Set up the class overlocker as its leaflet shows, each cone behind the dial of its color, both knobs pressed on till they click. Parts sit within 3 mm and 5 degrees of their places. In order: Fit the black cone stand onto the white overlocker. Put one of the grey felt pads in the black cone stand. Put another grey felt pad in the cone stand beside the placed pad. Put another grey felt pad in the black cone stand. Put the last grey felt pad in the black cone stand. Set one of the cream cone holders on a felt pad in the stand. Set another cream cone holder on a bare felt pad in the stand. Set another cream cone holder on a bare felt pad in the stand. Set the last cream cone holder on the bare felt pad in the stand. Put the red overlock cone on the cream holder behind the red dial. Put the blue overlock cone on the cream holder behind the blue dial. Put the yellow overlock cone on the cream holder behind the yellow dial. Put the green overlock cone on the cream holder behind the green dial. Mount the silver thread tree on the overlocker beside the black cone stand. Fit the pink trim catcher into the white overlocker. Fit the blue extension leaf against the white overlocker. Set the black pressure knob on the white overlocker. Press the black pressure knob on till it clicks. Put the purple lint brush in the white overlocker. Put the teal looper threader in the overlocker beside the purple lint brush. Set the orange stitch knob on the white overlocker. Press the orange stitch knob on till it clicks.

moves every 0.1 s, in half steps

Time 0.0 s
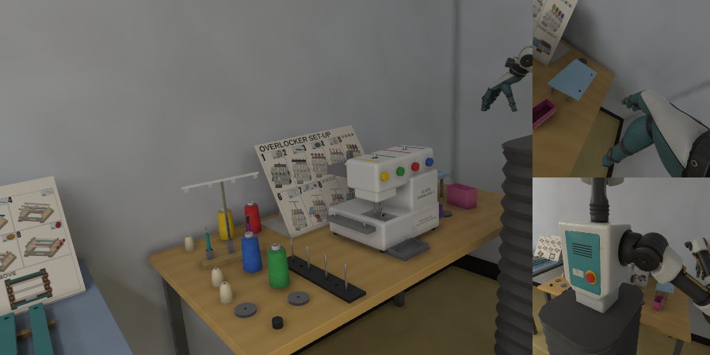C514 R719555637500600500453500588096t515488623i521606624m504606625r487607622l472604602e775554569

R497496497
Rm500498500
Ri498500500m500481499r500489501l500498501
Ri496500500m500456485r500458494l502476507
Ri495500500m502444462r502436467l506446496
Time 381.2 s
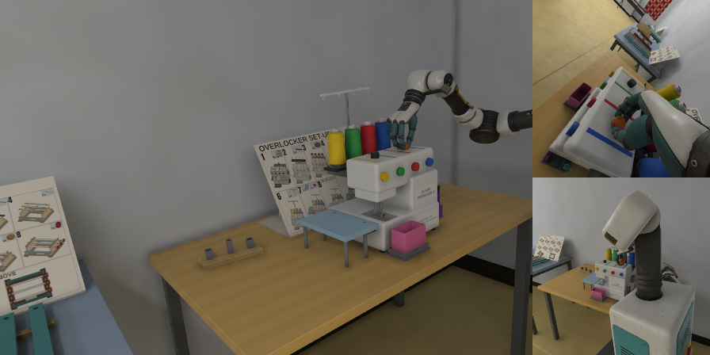C514 R607568574498600500417498444015t517534623i525565624m505563624r490543556l478542551e690566605

R503492497
R503492497
hold
hold
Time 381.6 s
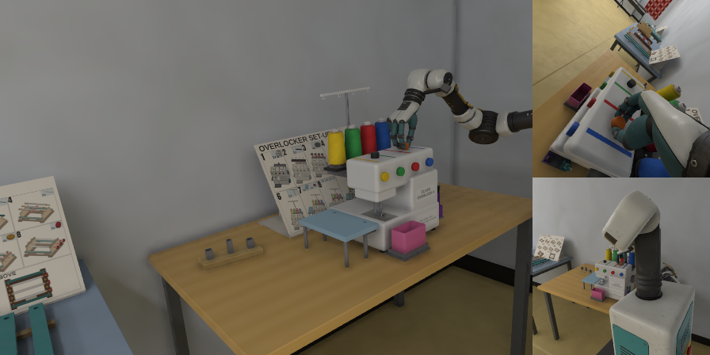C514 R607568574498600500417498444015t517534623i525565624m505564625r490543556l478542551e690566605

hold
Rt500513496i498494499m500494498
Rt501500500i500499500m500499500
Rt500498500i500502500m500502500
R501496499t500496500i501504500m500504500
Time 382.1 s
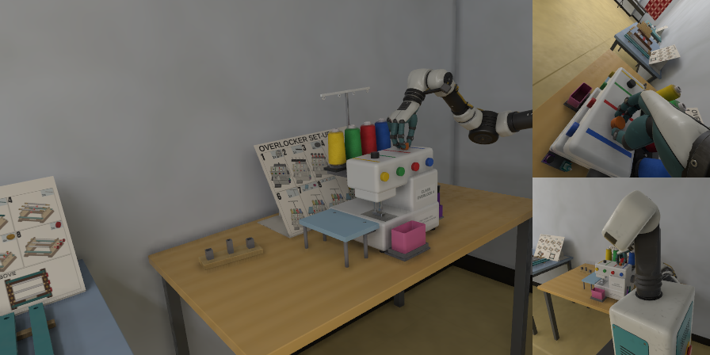C514 R607568574498600500417498444019t517532623i525566625m505564625r490543556l478542551e690566605

Rt499490500i500509500m500509500r500499502l500499502
Rt499488500i499510500m501509500r501496503l500499504
Rt499491501i499504500m501506500r500499505l500499503
Ri499499500m501502500r500499503l501499505
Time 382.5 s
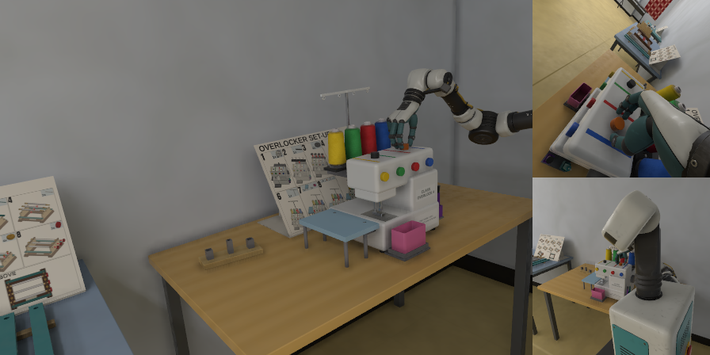C514 R607568574498600500417498444039t516521624i524576625m505574625r490540559l478540554e690566605

R503490500t499500501r500501505
R504482498r500499505l501499504
R503474497r500499505
R503470497i500500501r500500502
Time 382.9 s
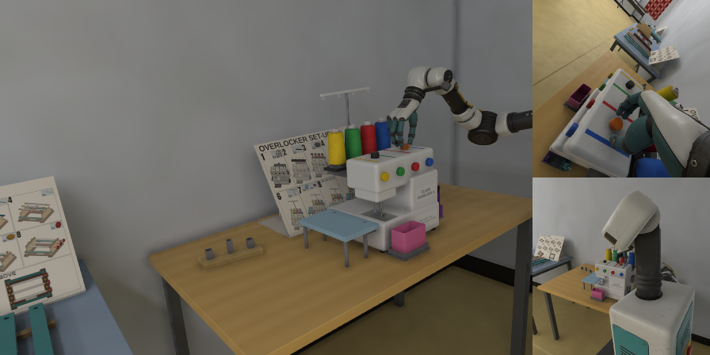C514 R607565574498600500417498444038t515521625i524573625m506574625r490540565l479539559e688567603

R503476497r500500501l500500501
hold
hold
hold
R503496497t500505500i500494500m500496501
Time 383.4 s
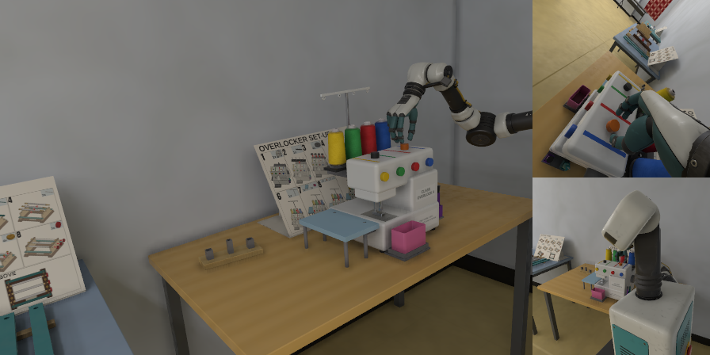C514 R607563574498600500417498444038t515521625i524573626m506574625r490540566l478539560e686567601

hold
Rt500505500i500493500m500495500
Rt500505500i500493500m500494500
Rt500505500i500493500m500494500
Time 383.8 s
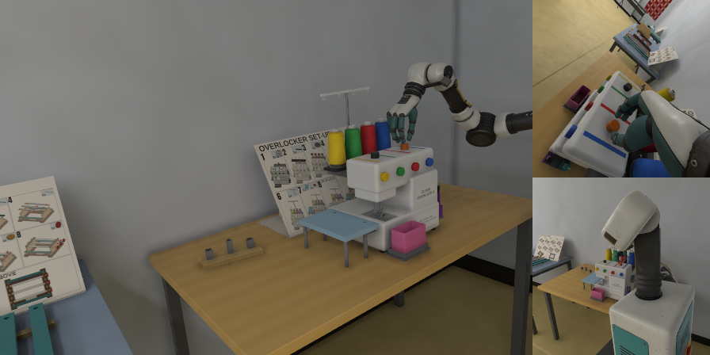C514 R607563573498600500417498444026t515526625i524565626m506568626r490540566l478539560e685567601

Rt500505500i500493500m500494500
Rt500505500i500493500m500494500
Rt500504500i500493500m500494500
Rt500505500i500493500m501494500
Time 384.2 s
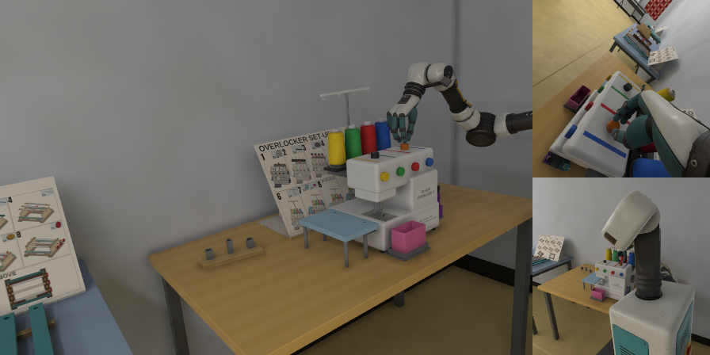C514 R607563573498600500417498444012t515532625i524557626m506561626r490540566l478539560e685567601

Rt500505500i500493499m501494499
Rt500505500m500494499
Rt500505500m500494500
Rt500505500m500495500
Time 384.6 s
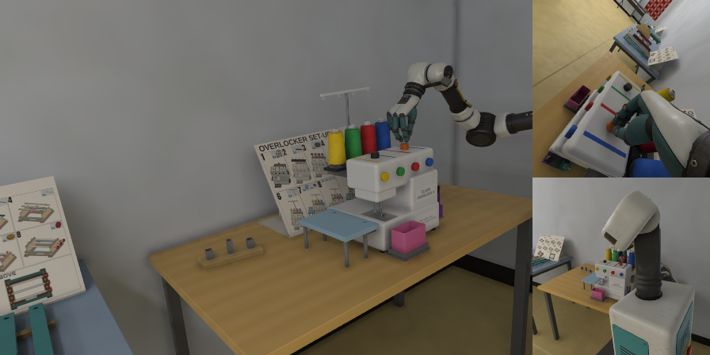C514 R607563573498600500417498444000t515538625i524550625m506554625r490540566l478539560e685567601

Rt500505500
Rt500505499i499498500m500498499
Rt501510497i498496499m499496498r500500498l501500498
Rt501513495i498494498m499494497r500500497l501500497
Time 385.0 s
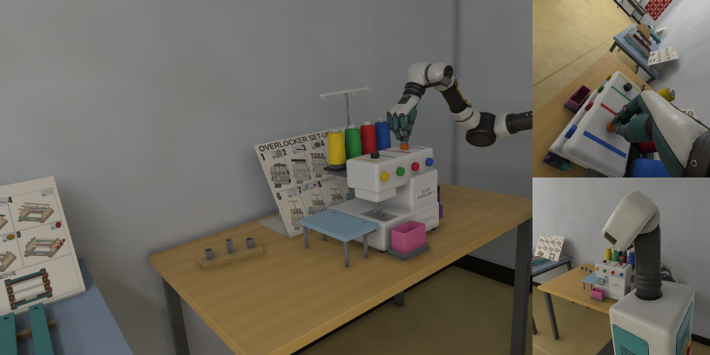C514 R607563573498600500417498444000t515542625i524550626m507551625r490540565l479539559e686567601

Rt500505498i499497499m500497499
R503498500t500502499i500499499m500499500r500500497l500500497
R503502500r500501498
R503506500l500501499
